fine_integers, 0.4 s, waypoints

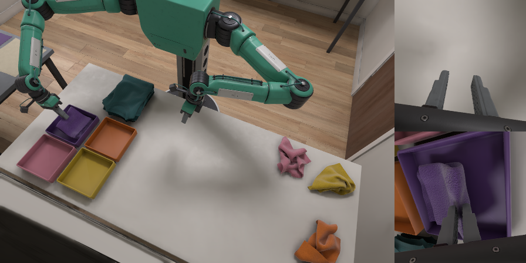R 620 -348 72, 0 42 -91, 0 -91 -42, 8. L 441 218 183, 18 -18 -97, -98 -3 -18, 33. Base. Camera 959 462 1049, -47 -17 -86, -40 91 4
62041,-34804,7197,-27093,63,-12,801,44133,21831,18348,22126,-21913,3974,3306,0,0,0

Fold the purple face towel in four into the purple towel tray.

62053,-35537,5302,-27085,73,-17,606,44155,21857,18324,22125,-21913,3973,3306,6,-3,-1
